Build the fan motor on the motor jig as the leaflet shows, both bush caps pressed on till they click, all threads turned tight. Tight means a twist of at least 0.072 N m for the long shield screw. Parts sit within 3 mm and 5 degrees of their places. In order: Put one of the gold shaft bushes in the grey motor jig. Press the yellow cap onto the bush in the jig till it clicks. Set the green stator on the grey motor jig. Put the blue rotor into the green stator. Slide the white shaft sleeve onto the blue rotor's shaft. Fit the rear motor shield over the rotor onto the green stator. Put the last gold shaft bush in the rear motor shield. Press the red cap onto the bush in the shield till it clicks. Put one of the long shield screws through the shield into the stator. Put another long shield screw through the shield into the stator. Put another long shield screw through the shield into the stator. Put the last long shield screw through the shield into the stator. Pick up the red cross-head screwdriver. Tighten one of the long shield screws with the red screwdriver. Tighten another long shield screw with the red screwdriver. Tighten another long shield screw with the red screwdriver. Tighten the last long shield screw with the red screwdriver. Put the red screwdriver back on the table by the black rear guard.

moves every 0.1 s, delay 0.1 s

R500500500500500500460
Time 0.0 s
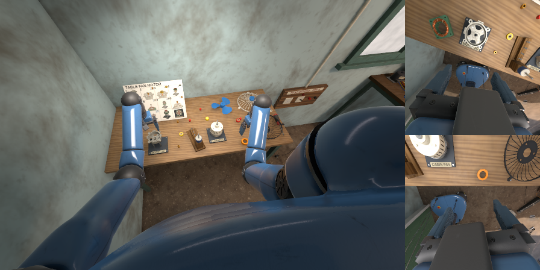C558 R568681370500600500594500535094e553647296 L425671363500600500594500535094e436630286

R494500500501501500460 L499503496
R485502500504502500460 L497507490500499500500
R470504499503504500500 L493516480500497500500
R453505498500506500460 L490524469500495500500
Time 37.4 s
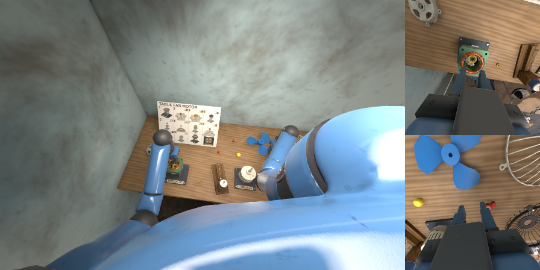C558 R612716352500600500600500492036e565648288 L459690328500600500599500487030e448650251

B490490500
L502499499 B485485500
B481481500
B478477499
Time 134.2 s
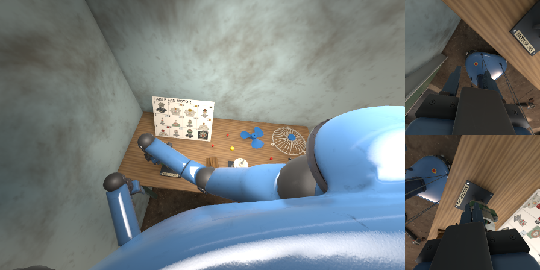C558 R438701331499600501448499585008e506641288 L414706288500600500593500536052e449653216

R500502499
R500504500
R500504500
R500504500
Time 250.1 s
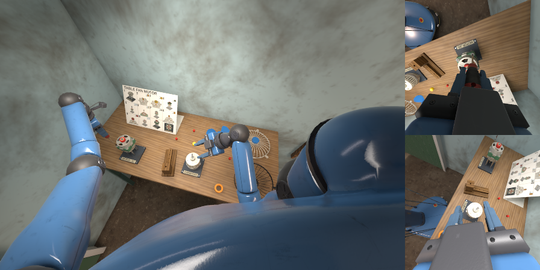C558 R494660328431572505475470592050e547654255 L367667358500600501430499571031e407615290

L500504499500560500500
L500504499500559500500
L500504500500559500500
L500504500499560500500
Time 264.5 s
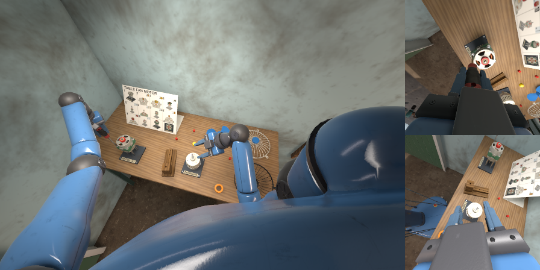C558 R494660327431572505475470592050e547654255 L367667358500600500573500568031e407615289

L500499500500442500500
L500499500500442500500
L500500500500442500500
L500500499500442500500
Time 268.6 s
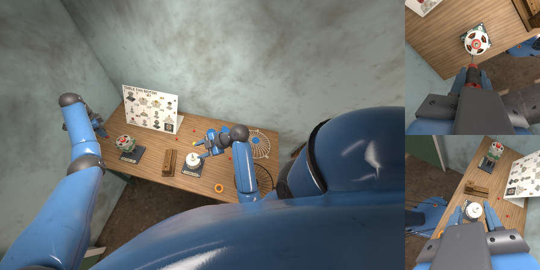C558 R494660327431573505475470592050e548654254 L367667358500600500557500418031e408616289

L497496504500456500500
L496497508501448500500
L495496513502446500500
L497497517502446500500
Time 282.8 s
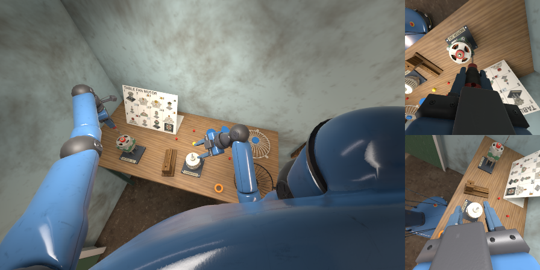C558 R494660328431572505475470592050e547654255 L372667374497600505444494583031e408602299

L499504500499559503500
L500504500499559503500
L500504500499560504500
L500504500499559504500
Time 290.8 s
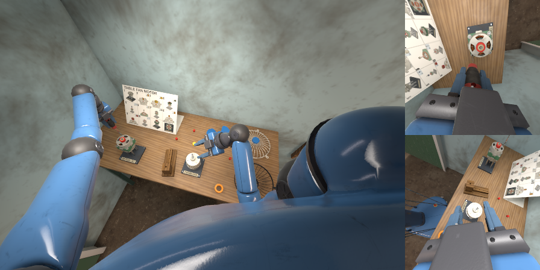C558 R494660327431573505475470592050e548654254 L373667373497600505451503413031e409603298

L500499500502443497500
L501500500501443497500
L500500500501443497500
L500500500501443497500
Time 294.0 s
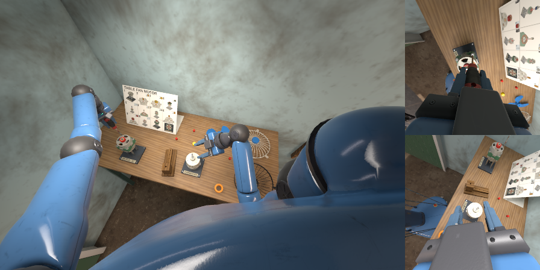C558 R494660328431572505475470592050e547654255 L372667374498600505576498565031e408602299

L500505500499560504500
L500505500499560504500
L500505501499559503500
L499505501499559503500
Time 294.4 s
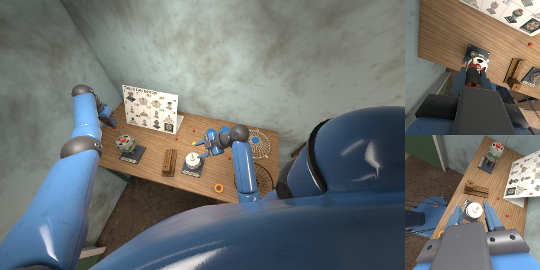C558 R494660327431572505475470592050e547654255 L372667373497600505598504481031e408602299

L499505501499559503500
L499505501499559503500
L500505501499560503500
L500505501499560503500
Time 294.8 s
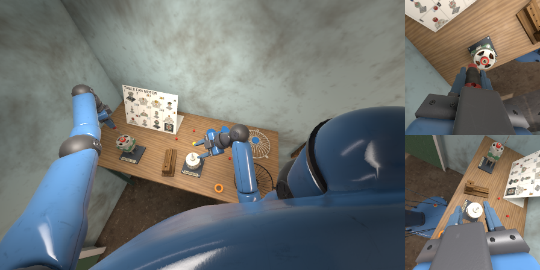C558 R494660328431572505475470592050e547654255 L372667374498600505556505418031e408601300

L500505500499559503500
L500505500499559503500
L500505500499555503500
L500505500500535502500
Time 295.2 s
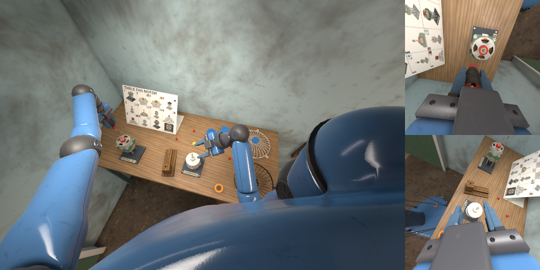C558 R494660327431572505475470592050e547654255 L372667374497600505460503408031e408601299

L500505501500513500500
hold
hold
L500501500501498500500
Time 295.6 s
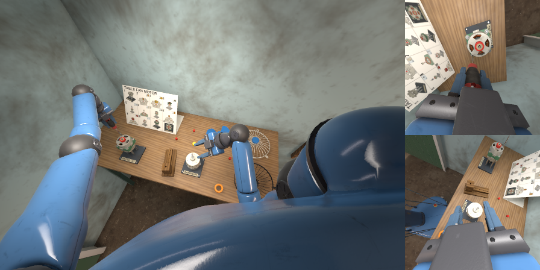C558 R494660328431572505475470592050e547654255 L372668374497600505434502425031e408601300

L500499500501492500500
L500498500501473498500
L500498500501453497500
L501498500502445497500
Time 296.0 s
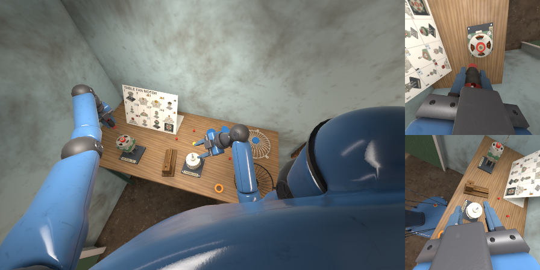C558 R494660327431573505475470592050e548654254 L372667373497600505443503418031e409602298

L501498500502443498500
L501499501502442497500
L500500500502442497500
L500500500501443497500
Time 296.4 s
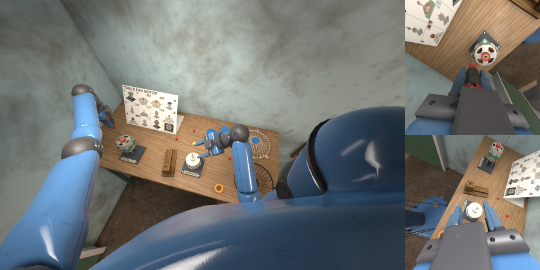C558 R494660327431572505475470592050e547654255 L372667373497600505535506407031e409602299

L500500500501443497500
L500499500502442497500
L500499500502442497500
L499500500502442497500
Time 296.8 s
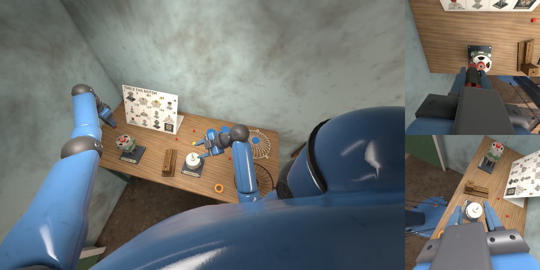C558 R494660327431572505475470592050e547654255 L372667373497600505590504458031e409602299

L499500500502442497500
L500500500502443497500
L500500500501443497500
L500500500501442497500
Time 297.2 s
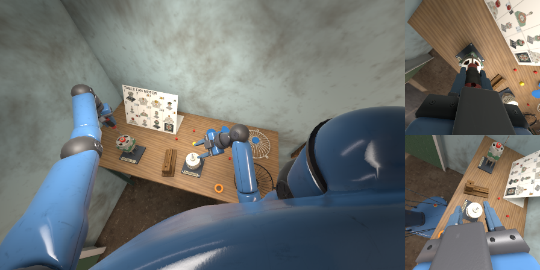C558 R494660327431572505475470592050e547654255 L372667373498600505585499553031e409602299

L500499500502442497500
L500499500502442497500
L500499500502442497500
L500499500502442497500
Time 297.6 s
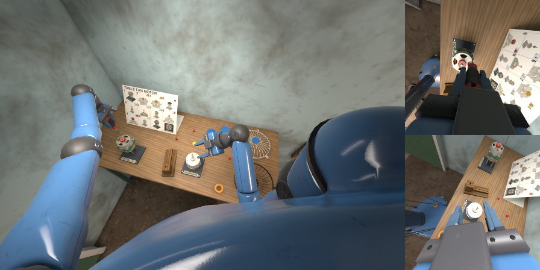C558 R494660327431572505475470592050e547654254 L372667373498600505512495599031e409602299

L500500499501442497500
L500500500501443497500
L500500500501447497500
L500503500501467498500
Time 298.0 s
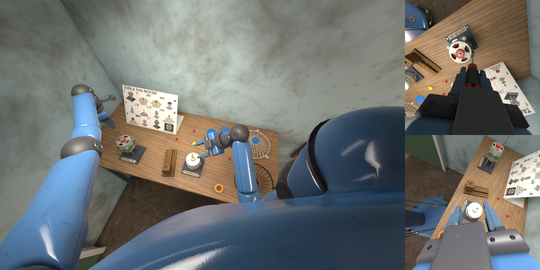C558 R494660327431572505475470592050e547654255 L372667373498600505430495572031e409602299

L500505500501492500500
L500506500500523502500
L500506500499547503500
L500506501498556503500
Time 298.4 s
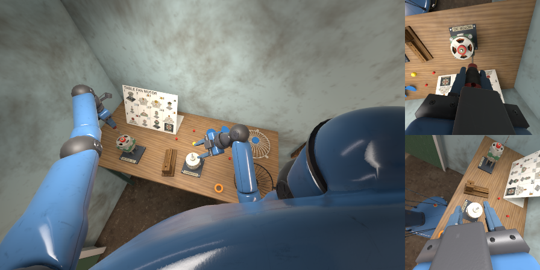C558 R494660328431572505475470592050e547654255 L372667374497600506421494561031e408602300

L499506501498558503500
L499506500498559503500
L499506500499559503500
L500506500499558503500
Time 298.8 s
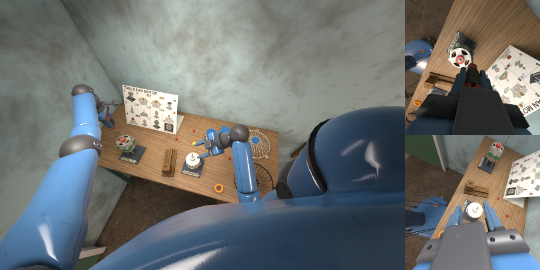C558 R494660327431572505475470592050e547654255 L372667374498600505484495599031e408601300

L500506500499558503500
L499506500499559503500
L499506501499559503500
L500506501499559503500
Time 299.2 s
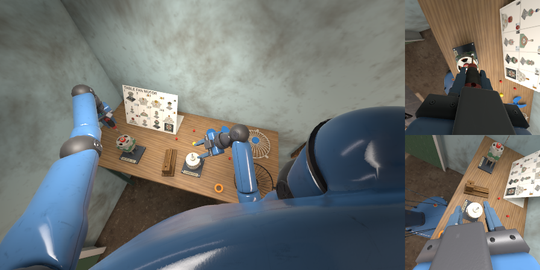C558 R494660328431572505475470592050e547654255 L372667374498600505574498567031e408602299

L500506501499559504500
L500506501499558504500
L499506501499554503500
L499506501499534502500
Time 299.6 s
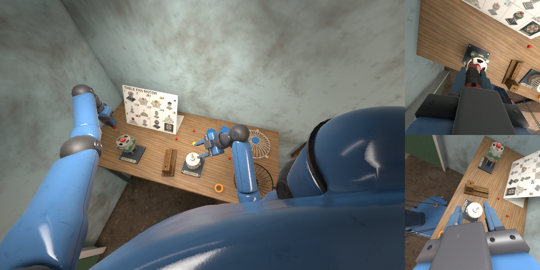C558 R494660328431572505475470592050e547654255 L372667374497600505599503486031e408602300

L499506501500513501500
hold
hold
L500506500500522501500
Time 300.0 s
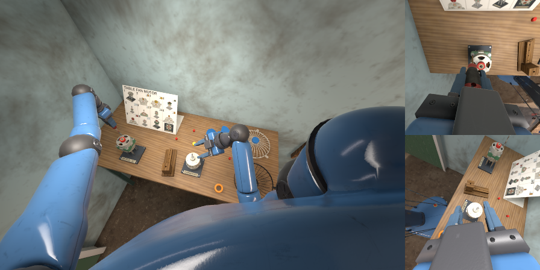C558 R494660328431572505475470592050e547654255 L372667374497600505590504457031e408601300

L500505500500543502500
L500505500499550502500
L500504501499551503500
L500504500499551503500
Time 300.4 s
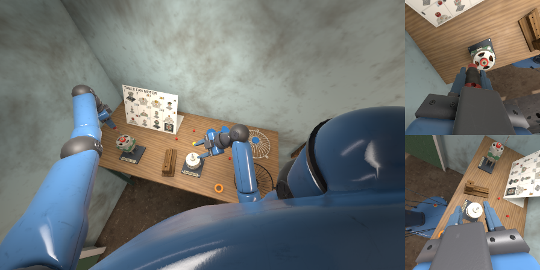C558 R494660327431572505475470592050e547654255 L372668373498600505558506419031e409602299

L500504500499548502500
L500504500499530501500
L500504500500511500500
hold
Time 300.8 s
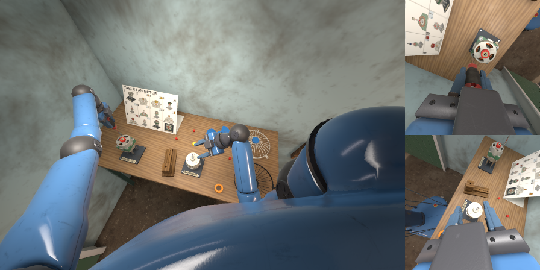C558 R494660327431572505475470592050e547654255 L372668374497600505500505400031e408602299

L500504500500502500500
hold
L500503501500500500500
L500502501500499500500
L500498500500499500500
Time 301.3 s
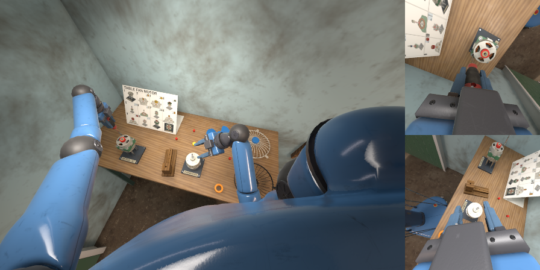C558 R494660327431572505475470592050e547654255 L372668373497600505499505400031e408602299

L500494500
L500488500
L502483499
L511479495501500498500
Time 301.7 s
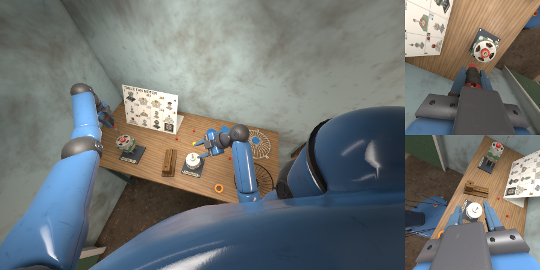C558 R494660327431573505475470592050e548654254 L372665373497600505500505400031e409603298

L521478490502499495500
L535486484504499492500
L547496479505499489500
L555503475505499488500
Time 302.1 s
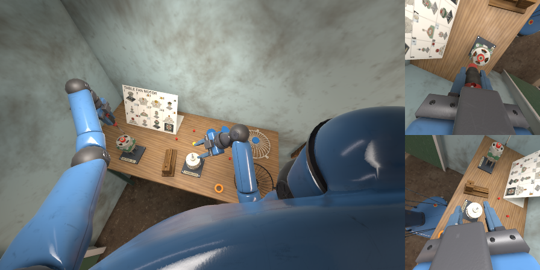C558 R494660327431572505475470592050e547654255 L379657371502600508502508400031e413614293

L557505475505499487500
L558506475506500487500
L558506475507500487500
L558506474506499487500
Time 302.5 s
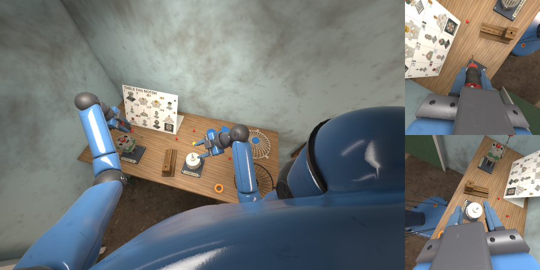C558 R494660327431572505475470592050e547654255 L406658359522596518506517402031e422632280

L558505474504499486500
L557505475504499486500
L557506475504499486500
L558505474505500486500
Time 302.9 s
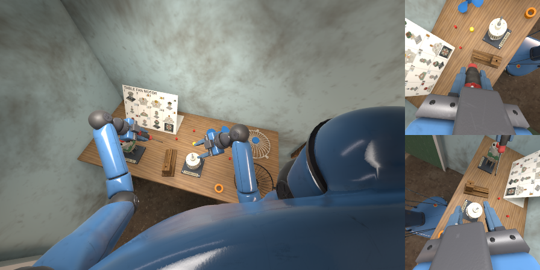C558 R494660327431572505475470592050e547654255 L431661347539588526511524404031e431644264

L558505474505500487500
L557505475505499487500
L557504475505499486500
L554504475505500487500
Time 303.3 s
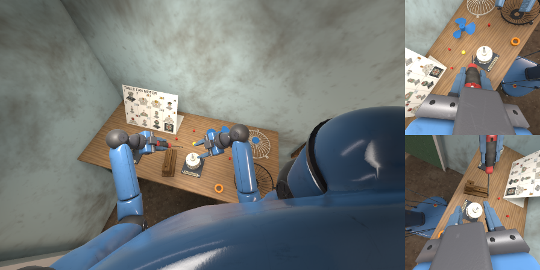C558 R494660327431572505475470592050e547654255 L456663336555577533517528406031e440651246

L549504478504500488500
L535502484503499491500
L521501491502499494500
L511501496501500497500
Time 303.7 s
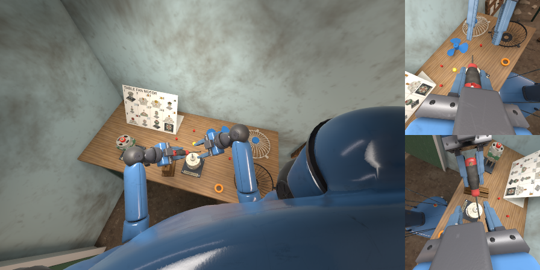C558 R494660327431572505475470592050e547654255 L477665327566565538523530408031e444654230

L505501498
L502500499501500499500
hold
hold
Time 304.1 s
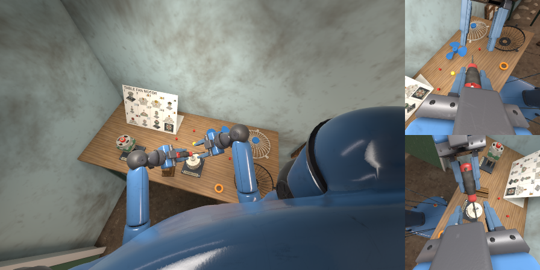C558 R494660327431572505475470592050e547654254 L480665325568562539524531408031e445654227

hold
hold
R497503500
R493507500
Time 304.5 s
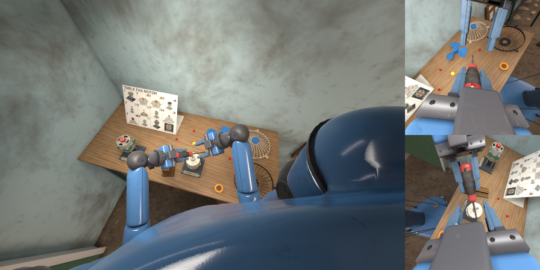C558 R494660327431572505475470592050e547654255 L480665325568562539524531408031e445654227

R488512500
R485516500
R484517501501500500500
R484516501501500500460
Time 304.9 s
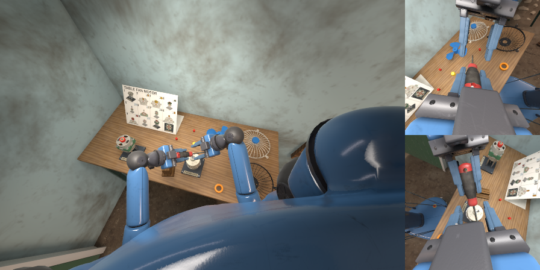C558 R489665327431573505475470592050e548654253 L480665325568562539524531408031e445654227

R487513500501500500460
R492509500500500500460
R496504500
R499501500500500500460
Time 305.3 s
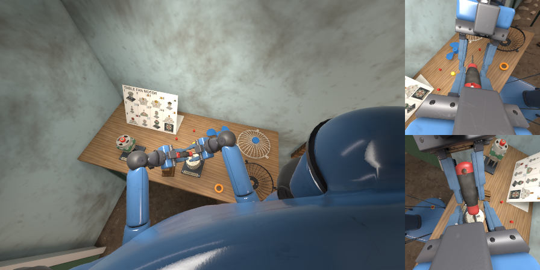C558 R484671328431573505475469592048e549653253 L480665325568562539524531408031e445654227

R500500500500500500467
hold
L500499500
hold
hold
L500499500500500500523
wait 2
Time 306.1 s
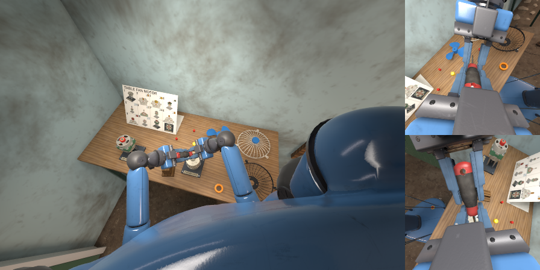C558 R483671328431572505475469592025e549653253 L480665325568562538524531408031e445654227

hold
R500499500
hold
L497497498
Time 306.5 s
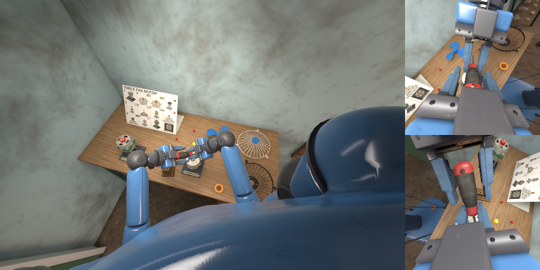C558 R483671328432573505475470592025e549653253 L480665325568562539524531408054e445654227

L490491494
L481483489
L473476484
R505501502499502499500 L473475484
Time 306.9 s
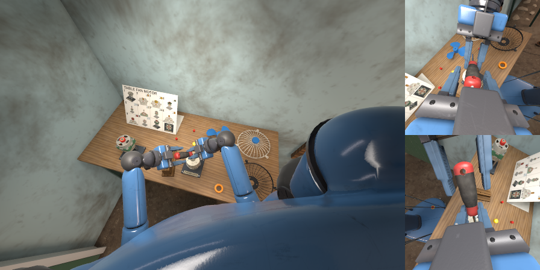C558 R483671328431573505475470592025e549653253 L477662323568562539524531408054e445654226

R513504506496505498500 L478480487
R525509513492510496500 L487488492
R538514521488515495500 L495495497
R548518526485519493500
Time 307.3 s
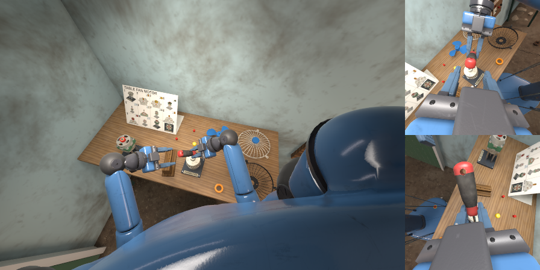C558 R489673331434575506482476595025e548654254 L466652317568562539524531408054e445654227

R553520528483521492500
R555520526484522492500
R556520523484524492500
R557521520485525491500
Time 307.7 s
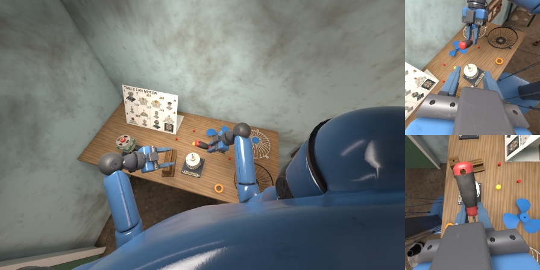C558 R509681341443582506507498600025e546654262 L466652317568562539524531408054e444654227

R559521516486526491500
R560521513486526491500
R561521511487527491500
R561521506488528491500
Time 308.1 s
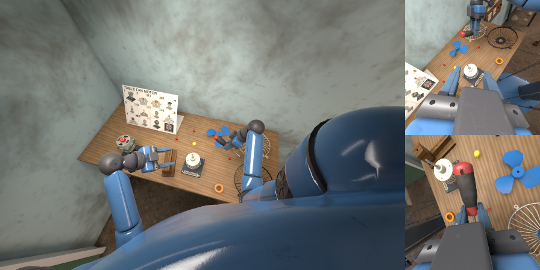C558 R538691350457590505549518585025e548654270 L466652317568562539524531408054e444654227

R561521500490528491500
R561521495491528490500
R561521490491528490500
R561520487493528491500
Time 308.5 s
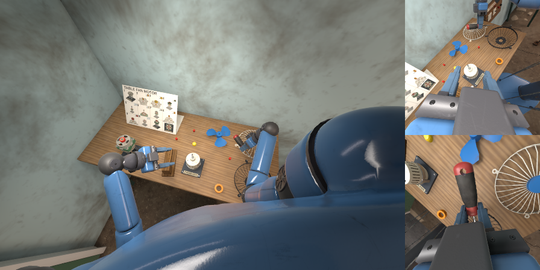C558 R565701350471596505582522553025e551653274 L466652317568562539524531408054e444654227

R560520485494528491500
R559520482495528491500
R558519478496527491500
R556518476497527492500
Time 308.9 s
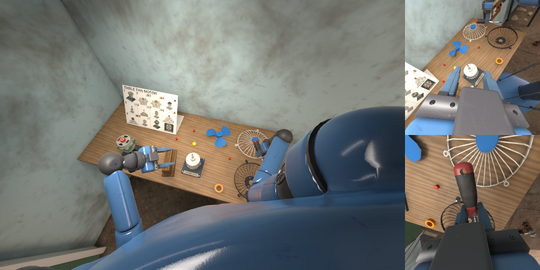C558 R591710344486599505598514512025e555653275 L466652317568562539524531408054e444654227

R554519477498526492500
R546521480499521493500
R534525485499515494500
R520529491499510496500
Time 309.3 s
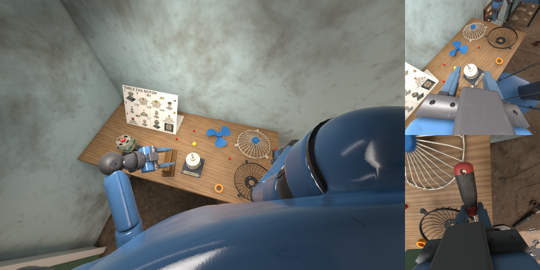C558 R614719334498600505597503474025e559652275 L466652317568562539524531408054e444654227

R508530497 L500500500
R502526500
R500516500
R500508500
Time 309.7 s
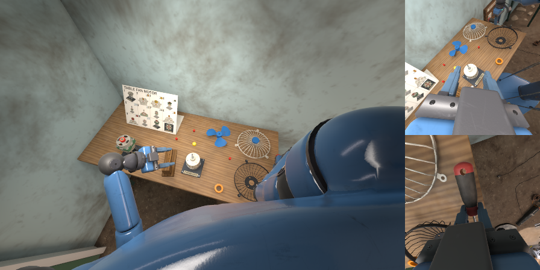C558 R620732331501600504594500466025e562651277 L466652317568562539524531408054e444654227

R500504500
R500502500
hold
hold
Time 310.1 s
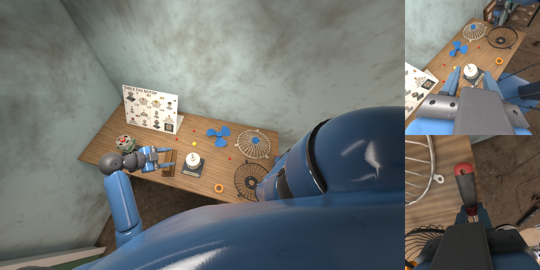C558 R620734332502600504594500466025e563651278 L466652317568562539524531408054e444654227

hold
R500501500
R499503500
R499504500
R500504500
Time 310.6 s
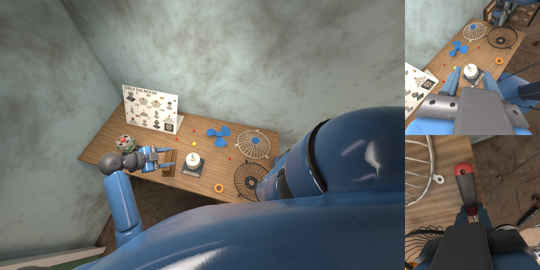C558 R620736332502600504594500466025e563651278 L466652317568562539524531408054e444654227

R500504501501500500500
R499504500
R499504500
R499504500
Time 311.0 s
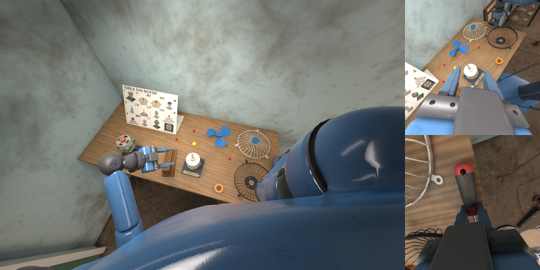C558 R619737332502600505594500466025e563651278 L466652317568562539524531408054e444654227

R500504501
R500500500
hold
hold
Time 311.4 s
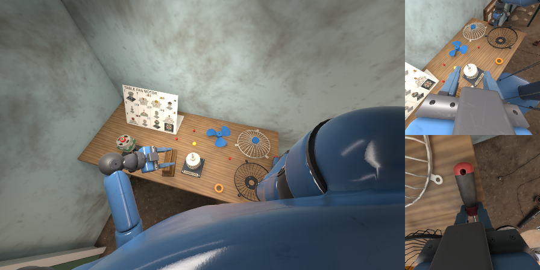C558 R620738332502600505594500466025e564651279 L466652317568562539524531408054e445654227

hold
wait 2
R500499500500500500520
hold
hold
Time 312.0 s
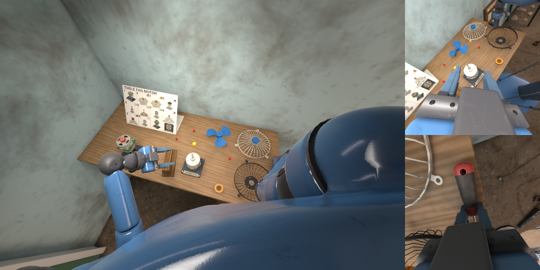C558 R619738332502600505594500466025e564651279 L466652317568562539524531408054e444654227

hold
hold
hold
hold
